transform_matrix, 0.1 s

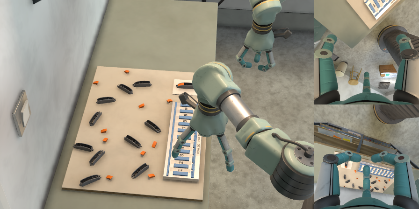R 471 -149 1033, 0 0 -100, 0 100 0, 26, tips 0 -22 133, 18 10 133, -18 10 133. L 522 293 1105, 0 0 -100, 0 -100 0, 142, tips 0 82 147, 71 -41 147, -71 -41 147. Base. Camera 369 1123 2113, 23 -66 -71, -95 -32 -1
right matrix: -1.000 0.000 -0.003 0.471 0.000 1.000 0.000 -0.149 0.003 0.000 -1.000 1.033; gripper: 0.026; thumb: 0.000 -0.022 0.133; index: 0.018 0.010 0.133; middle: -0.018 0.010 0.133
left matrix: 1.000 0.000 -0.002 0.522 0.000 -1.000 -0.001 0.293 -0.002 0.001 -1.000 1.105; gripper: 0.142; thumb: 0.000 0.082 0.147; index: 0.071 -0.041 0.147; middle: -0.071 -0.041 0.147
base: 0.000 0.000 0.000

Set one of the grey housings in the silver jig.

right matrix: -1.000 0.001 -0.002 0.470 0.001 1.000 0.000 -0.149 0.002 0.000 -1.000 1.033; gripper: 0.025; thumb: 0.000 -0.020 0.133; index: 0.019 0.010 0.133; middle: -0.018 0.011 0.133
left matrix: 1.000 0.000 -0.002 0.521 0.000 -1.000 -0.001 0.292 -0.002 0.001 -1.000 1.106
base: 0.004 0.000 0.010
